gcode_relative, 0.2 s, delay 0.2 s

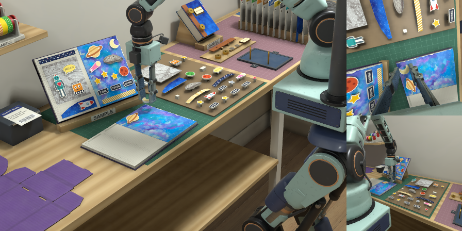R 520 235 62, -1 0 -100, -100 -4 1, 31. Base. Camera -633 1444 917, 57 -66 -49, -77 -63 -4

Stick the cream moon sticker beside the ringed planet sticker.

G91 G1 X0.4 Y0.0 Z-0.7 A0.0 B0.0 C0.0 S26.7
